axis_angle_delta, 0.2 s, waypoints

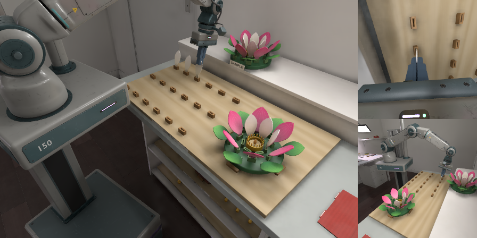R 187 603 101, -4 -23 -97, -22 -95 23, 1. Base. Camera 689 -186 549, -48 61 -63, 79 61 -2

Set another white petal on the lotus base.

position: 0.4 -0.4 3.4; rotation: 0.27 -0.71 0.65 0.7; gripper: 0.0
base: -0.1 0.0 0.0
